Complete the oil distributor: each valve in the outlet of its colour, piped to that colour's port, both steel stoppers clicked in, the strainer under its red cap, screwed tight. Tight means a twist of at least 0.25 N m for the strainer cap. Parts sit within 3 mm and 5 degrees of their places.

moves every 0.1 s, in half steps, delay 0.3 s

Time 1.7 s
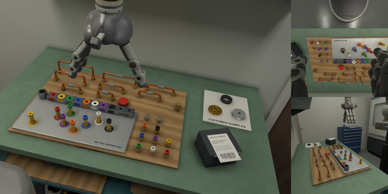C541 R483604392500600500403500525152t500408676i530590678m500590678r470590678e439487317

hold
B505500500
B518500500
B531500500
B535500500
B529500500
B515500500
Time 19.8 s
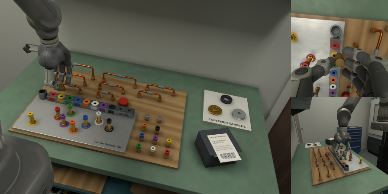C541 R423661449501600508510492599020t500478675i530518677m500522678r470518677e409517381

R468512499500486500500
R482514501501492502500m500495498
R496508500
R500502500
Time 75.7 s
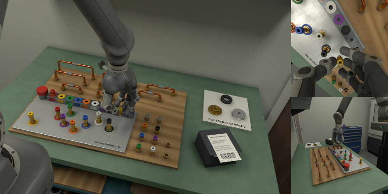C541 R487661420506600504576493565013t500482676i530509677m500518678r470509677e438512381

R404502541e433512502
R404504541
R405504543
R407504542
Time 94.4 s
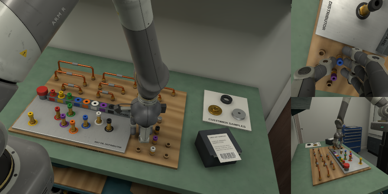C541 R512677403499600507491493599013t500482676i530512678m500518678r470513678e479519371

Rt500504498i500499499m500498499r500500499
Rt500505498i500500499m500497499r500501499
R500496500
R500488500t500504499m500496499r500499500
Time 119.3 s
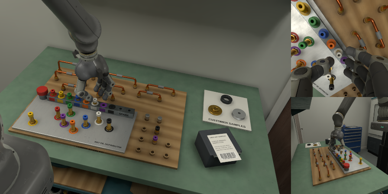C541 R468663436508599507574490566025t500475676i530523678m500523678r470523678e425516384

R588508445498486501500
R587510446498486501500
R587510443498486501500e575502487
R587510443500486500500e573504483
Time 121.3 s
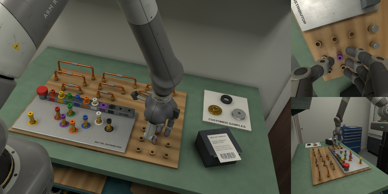C541 R524671401503600506549493587025t500475676i530523678m500523678r470523678e475518374

R500518500
R500512500
R500506500
hold
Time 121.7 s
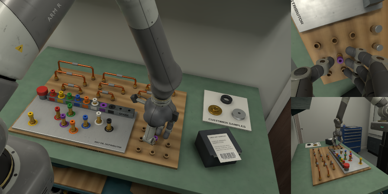C541 R524675401503600506549493587025t500475676i530523678m500523678r470523678e477521375

R500500500
Rt500504500i500495500m500495500r500496500
Rm500494500r500495500
Rt500504500i500495500r500495500
Rt500504500i500494500m500494500r500495500
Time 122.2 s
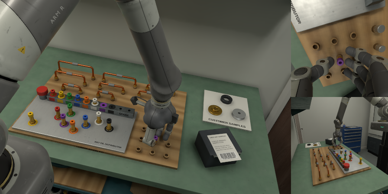C541 R524677401503600506549493587025t500475676i530523678m500523678r470523678e478522375

Rt500504500i500494500m500494500r500495500
Rt500504500i500494500m500494500r500495500
Rt500499500i500494500m500499499r500495500
Ri500494500m500500499r500495500
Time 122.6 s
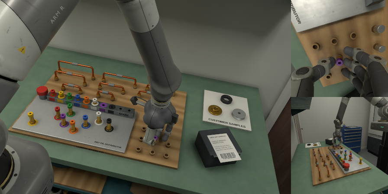C541 R524677401503600506549493587015t500479676i530517678m500518678r470517678e478522375

Ri500495500r500495500
Rr500495500
Rt500504499i500499499m500496499r500500499
Rt500505499r500500499
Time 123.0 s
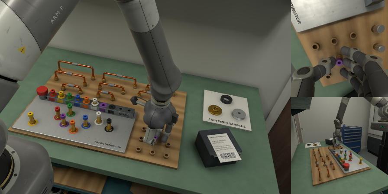C541 R524677401503600506549493587014t500480676i530510679m500517679r470512678e478522375

R500498500i500499499
R500492500m500496499
R500482500m500495498
R500472500
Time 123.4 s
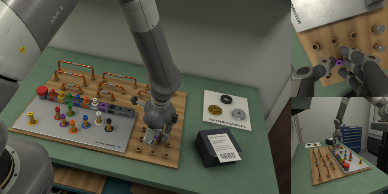C541 R524677401503600506549493587013t500481676i530507678m500517679r470509677e478522375

R496466502
R483468511500502500500
R469474522498506501500
R449482537497510499500
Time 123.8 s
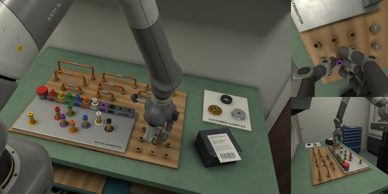C541 R524673401503600506549493587012t500481676i530506677m500517679r470509677e476520374

R435488547499512498500
R424490553500514500500
R421488555500516500500
R420488557500516500500e420500528
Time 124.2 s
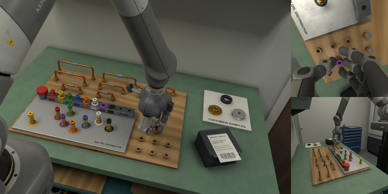C541 R515667407504600506554493584012t500481676i530506677m500517679r470509677e464515377

R420490558500516500500e419504526
R418490558500514500500
R422490557500514500500
R424492553500514500500
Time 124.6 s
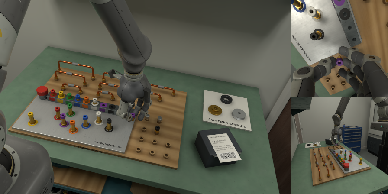C541 R498665420505600505564493577012t500481676i530506677m500517679r470509677e447515383

R431496549500514500500
R446504539500510500500
R461512528500506500500
R478516514501504502500
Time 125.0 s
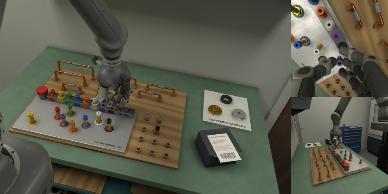C541 R480663432505600505572493569012t500481676i530506677m500517679r470509677e431517386

R492514507501502502500
R499508503
R500504500
hold
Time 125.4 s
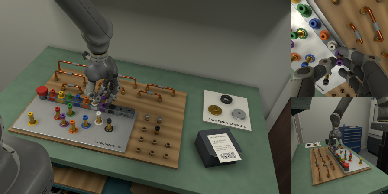C541 R473665437505600504576493565012t500481676i530506677m500517679r470509677e428520388

hold
R502504499497502504500
R503508501495502507500
R503510501
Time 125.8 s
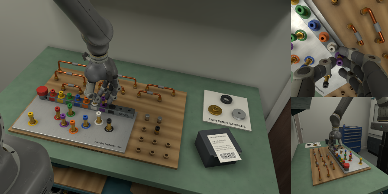C541 R473666437505600504576493565012t500481676i530506677m500517679r470509677e428520388

R501508502
R500508500
R500506500
R500504500
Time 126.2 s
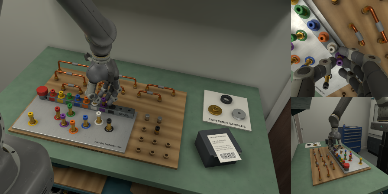C541 R473668437502600502576497565012t500481676i530506677m500517679r470509677e430522390

hold
hold
R499504498
R500508500
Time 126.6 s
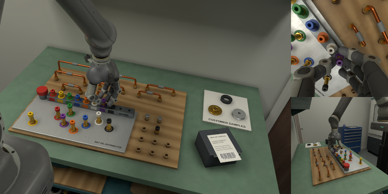C541 R473669438502600502576497565012t500481676i530506677m500517679r470509677e430523390

R500508500
R500506500t500502499m500496499
Rt500501500m500499500
Rt500499500i500501500m500501500r500501500
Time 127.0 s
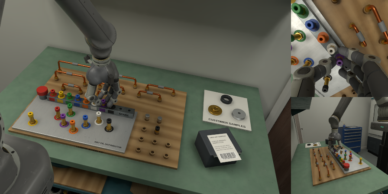C541 R473670437502600502576497565012t500481676i530506677m500517679r470509677e430523391

Rt500497500i500503500m500502500r500503500
Rt500496500i500504500m500503500r500504500
Rt500495500i500505500m500504500r500505500
Rt500494500i500514500m500506499r500511500
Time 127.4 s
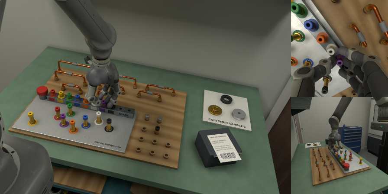C541 R473671437502600502576497565014t500481676i530507677m500518679r470509677e431524391

Rt500497500i500513501m500503499r500510501
Rr500508501
hold
R500498500r500502500
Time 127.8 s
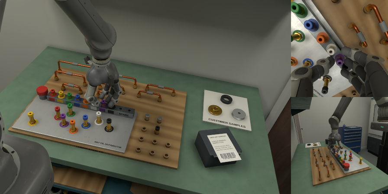C541 R473671437502600502576497565025t500475676i530518677m500523678r470519677e431524391

R500490500
R500482500
R504474498
R511470494
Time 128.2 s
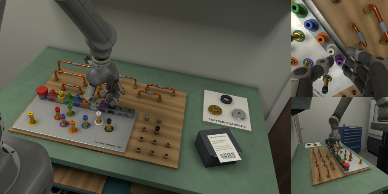C541 R473670438502600502576497565025t500475676i530522678m500523678r470523678e430523391

R529474486500498500500
R549482478499496498500
R571494468
R585504463502496499500
